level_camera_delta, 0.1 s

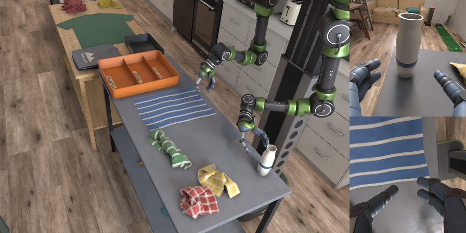R 215 921 1310, 0 100 0, 94 0 33, 31, tips 0 -25 146, 12 24 146, -12 23 146. L 448 978 934, 39 42 -82, -90 -1 -43, 91, tips 0 54 146, 12 -54 147, -12 -54 147. Base. Camera 1083, 4 65 76, 100 -5 0

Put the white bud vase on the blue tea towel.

R500500500500500500501t500500500i500500500m500501500 L512510476500500500504t500502500i500498500m500498500 B500500500
